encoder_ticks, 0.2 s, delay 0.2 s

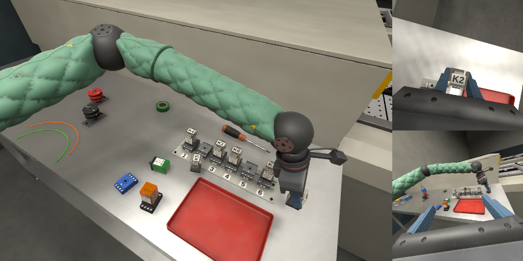R joints 29 31 5 137 -89 70 -8, 591 -186 266, 38 92 -9, 92 -39 -2, 110. L joints 106 32 -109 83 -78 57 6, 962 91 89, 30 -28 -91, -69 -72 0, 34. Torso joints 533. Camera 630 -95 564, 20 70 -68, 97 -25 2
2373,2403,2103,3604,1035,2848,1956,110,3256,2407,804,2997,1161,2695,2112,34,533

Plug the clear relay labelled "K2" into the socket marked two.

2372,2403,2103,3604,1035,2848,1955,110,3337,2419,757,3045,1120,2719,2364,0,533
